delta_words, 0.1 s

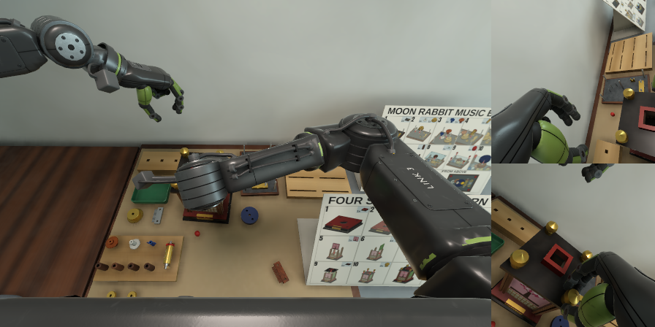R -81 468 259, -2 100 0, 2 0 100, 18, tips 13 29 124, 24 60 125, 6 63 126, -10 43 56, -22 42 51. L -194 358 405, 2 100 1, -77 2 -64, 37, tips 15 -21 124, 24 -73 126, 6 -72 125, -10 -41 66, -21 -39 60. Base. Head 0 55. Camera 681, 0 82 57, 100 0 0

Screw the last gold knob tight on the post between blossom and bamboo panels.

R right 2 cw 1 tipright 1 open 5t499497500i500505500m500502499r500499500l501499501 L right 0t500500500i500500500m500500500r500500500l500500500 B500500500 E499499
